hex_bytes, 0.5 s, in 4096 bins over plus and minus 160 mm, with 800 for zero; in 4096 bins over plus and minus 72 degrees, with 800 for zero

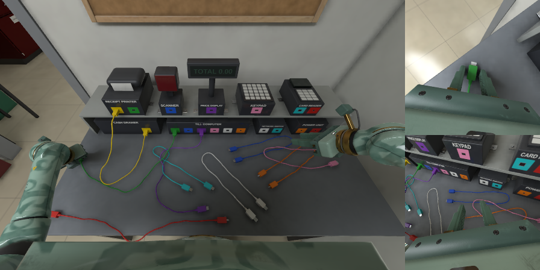R 333 432 308, -36 73 58, 85 -1 53, 35. L -546 612 329, -31 87 39, 76 -2 65, 33. Base. Head 0 53. Camera 628, 0 80 60, 100 0 0

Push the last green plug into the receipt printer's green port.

800800800800800800AF47FF8038078008077F6FF6800800800800800
